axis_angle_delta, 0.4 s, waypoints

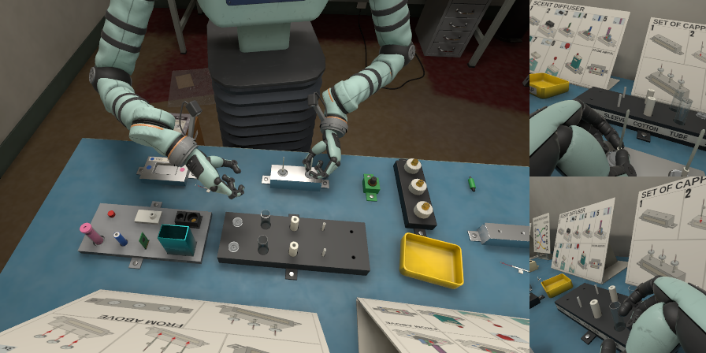R 450 -99 108, -8 82 -56, 100 10 1, 18, tips 13 18 91, 14 61 91, 5 37 63. L 406 53 43, 35 -76 -55, -92 -38 -7, 0, tips 15 -31 90, 16 -46 92, 6 -36 60. Camera 818 -95 618, -59 7 -81, 12 99 -1

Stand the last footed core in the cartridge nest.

right position: 0.0 0.0 0.0; thumb: 0.0 0.0 0.1; index: 0.0 0.0 0.0; middle: 0.0 -0.1 0.0
left gripper: 0.3; thumb: 0.0 0.4 0.0; index: -0.1 -0.4 0.0; middle: 0.0 0.0 0.0
